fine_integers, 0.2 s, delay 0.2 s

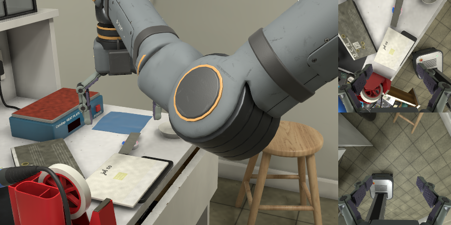R 641 -216 129, 0 0 -100, 0 -100 0, 106. L 508 422 130, 4 -2 -100, -25 -97 1, 106. Camera -163 602 424, 86 -34 -38, -38 -93 -2
64058,-21554,12940,31394,1,-31,10595,50825,42185,13010,31046,-3985,584,10599

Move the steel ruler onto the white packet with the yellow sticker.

64093,-21574,12922,31405,1,-15,10597,52368,41852,12206,30885,-4633,645,8900
